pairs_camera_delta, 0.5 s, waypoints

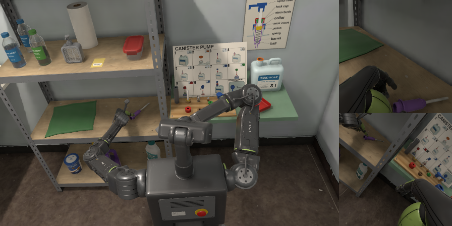R 58 133 1279, 8 76 65, -2 -65 76, 96, tips 15 -12 123, 21 106 124, 4 106 125, -13 107 122, -28 104 102. L -256 2 1753, 47 6 88, 84 29 -46, 30, tips 15 -16 124, 15 -78 125, 6 -44 74, -10 -40 66, -21 -39 60. Base. Camera 1742, -9 -76 -65

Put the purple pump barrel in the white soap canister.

R: position x=+0 y=+0 z=+0 thumb thumb_x=+0 thumb_y=+0 thumb_z=+0 | L: position x=+9 y=+26 z=+28 rotation rx=+0.4 ry=+0.1 rz=+0.6 thumb thumb_x=+0 thumb_y=+0 thumb_z=+0 index index_x=+0 index_y=+0 index_z=+0 middle middle_x=+0 middle_y=+0 middle_z=+0 ring ring_x=+0 ring_y=+0 ring_z=+0 little little_x=+1 little_y=+0 little_z=-1 | base forward=+0 left=+0 turn_left=+0.0
